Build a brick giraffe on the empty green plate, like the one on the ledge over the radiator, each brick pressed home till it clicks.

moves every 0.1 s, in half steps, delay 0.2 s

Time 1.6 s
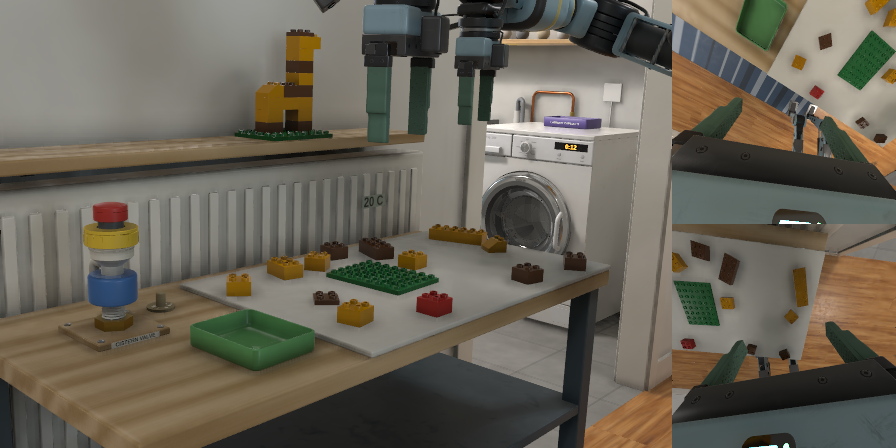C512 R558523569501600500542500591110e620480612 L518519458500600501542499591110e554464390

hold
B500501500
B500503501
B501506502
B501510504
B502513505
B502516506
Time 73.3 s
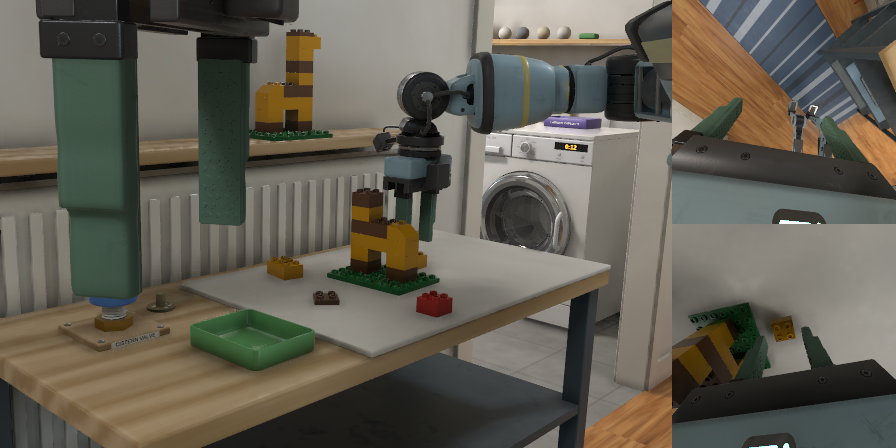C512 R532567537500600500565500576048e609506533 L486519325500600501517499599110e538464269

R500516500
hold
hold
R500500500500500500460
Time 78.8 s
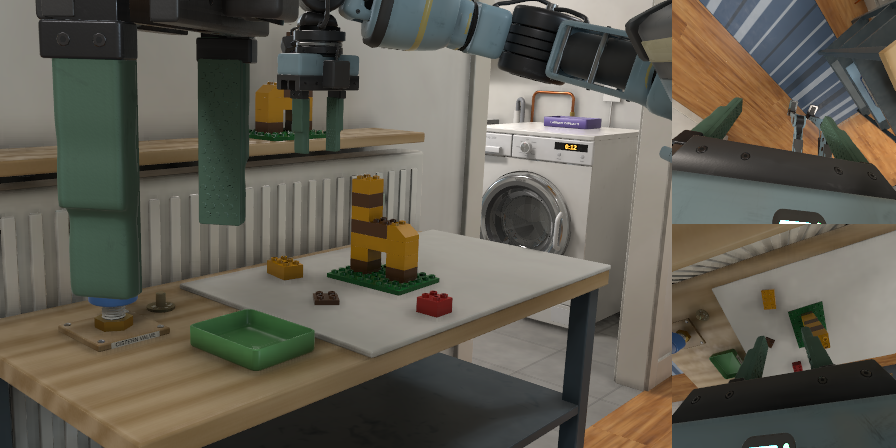C512 R491533521501600500574499568048e564493521 L486519325500600501517499599110e538464269

R488600501502510502500
R496594500500510502500
R500582500500510502500
R500564500500506500500
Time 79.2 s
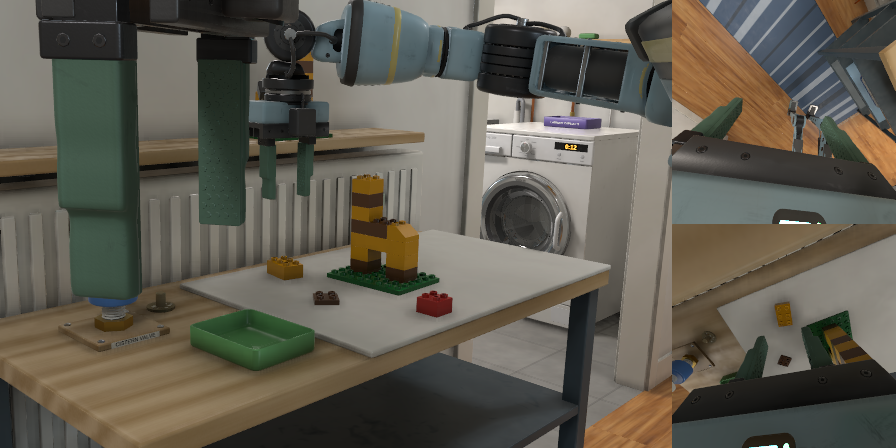C512 R485553521501600500579499561048e562501521 L486519325500600501517499599110e538464269

R500546500500504500500e500512500
R500528500e500502500
hold
hold
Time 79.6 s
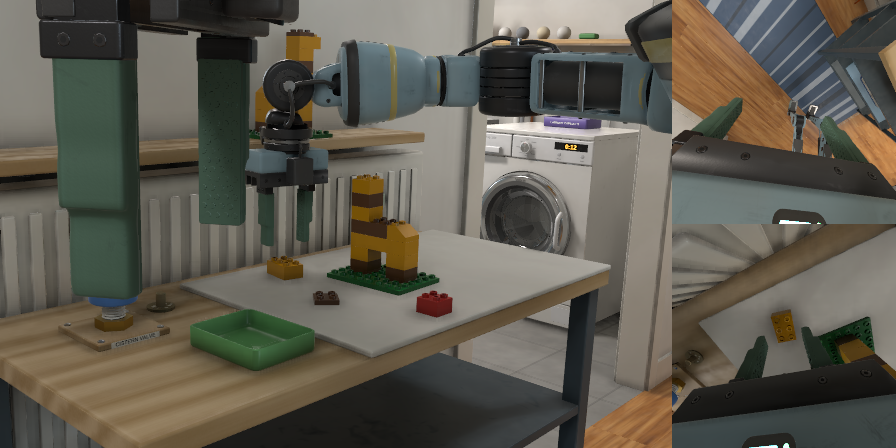C512 R485566521500600500582500557048e562504521 L486519325500600501517499599110e538465269

hold
hold
R500516500
R500530498
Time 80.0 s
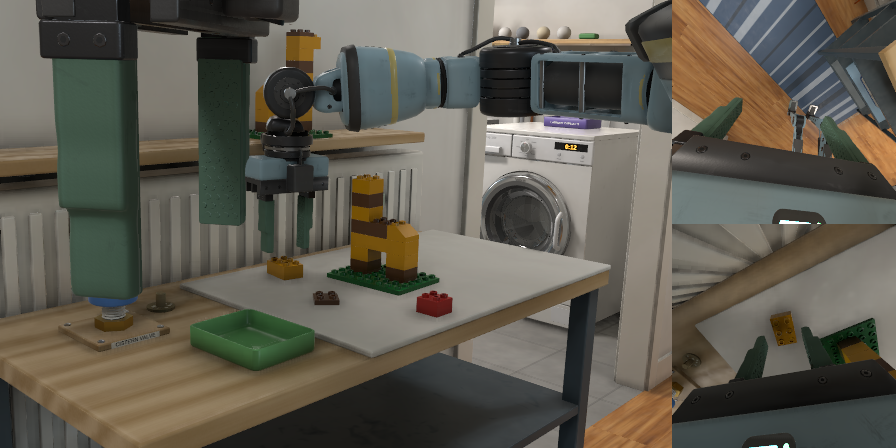C512 R485566521500600500582500557048e562504521 L486519325500600501517499599110e538464269

R500536500
R500530500
hold
R500504500
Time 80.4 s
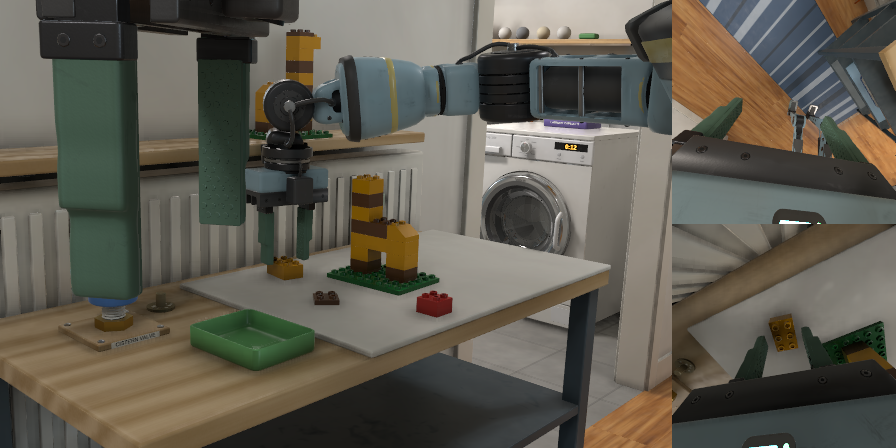C512 R485571521500600500582500557048e561506521 L486519325500600501517499599110e538464269

hold
hold
R500500500500500500460
R500500500500500500460
R500500500500500500460
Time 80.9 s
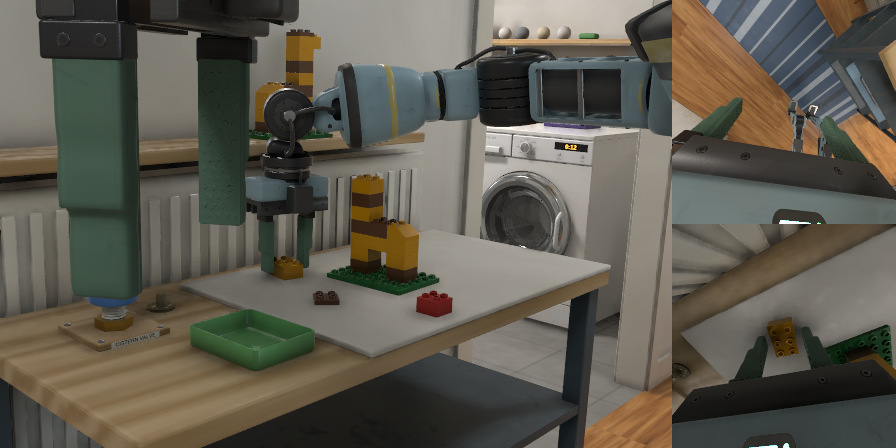C512 R485573521500600500582500557047e561507521 L486519325500600501517499599110e538464269

hold
R500498500
R500482500
R500460500500498500500
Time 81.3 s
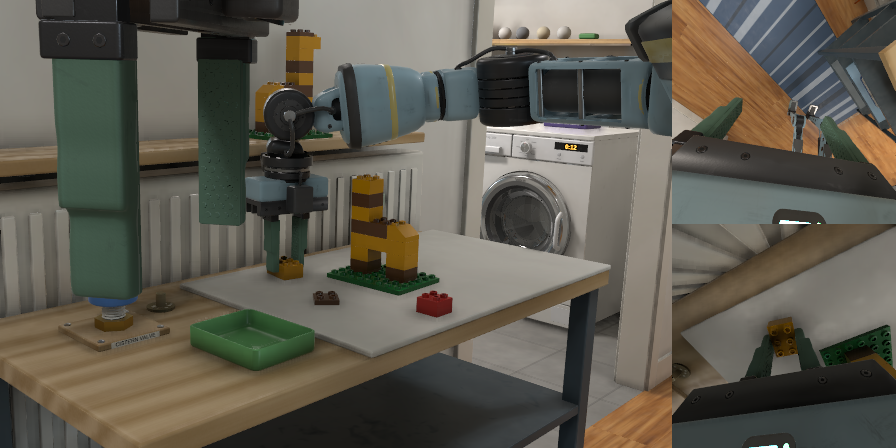C512 R485573521500600500582500557030e561507521 L486519325500600501517499599110e538464269

R500434500500494500500
R502416500500490498500
R512404501500488498500
R522400501500488500500
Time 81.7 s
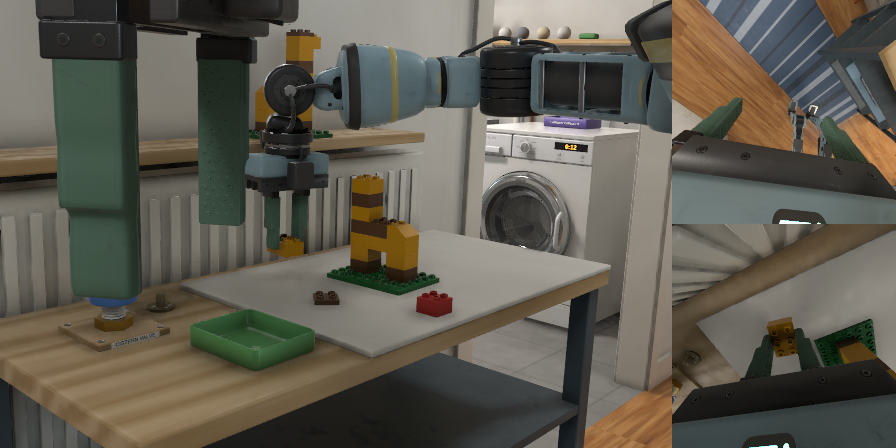C512 R485560521500600500579500561030e562502521 L486519325500600501517499599110e538464269

R541404505500488500500
R559414507500486498500
R576428509500486498500e563474525
R582440511500488498500
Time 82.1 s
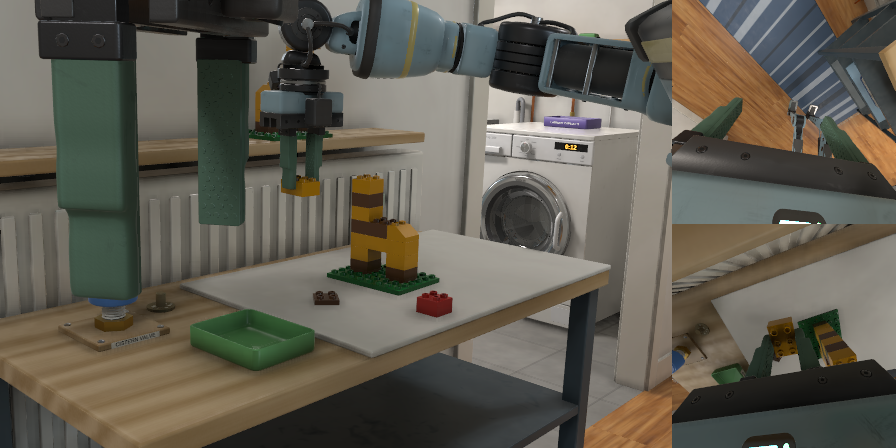C512 R492542521500600500574500567030e566497523 L486519325500600501517499599110e538464269

R580466511500490498500
R567492508500490498500
R539514506
R514526502
